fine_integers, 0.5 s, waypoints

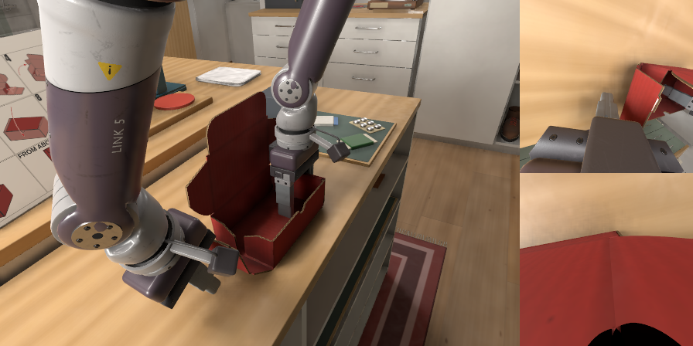R 446 -51 14, 0 3 -100, -3 -100 -3, 64. L 455 199 39, -2 -43 -90, -4 -90 43, 0. Base. Camera 206 411 407, 48 -70 -53, -85 -52 -7
44551,-5115,1365,-31141,436,-54,6354,45453,19864,3892,26969,-554,-124,0,0,0,0

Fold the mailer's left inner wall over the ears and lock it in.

44507,-5259,469,-31394,551,-52,6431,45228,18391,2798,26485,-548,-43,0,-1,2,2
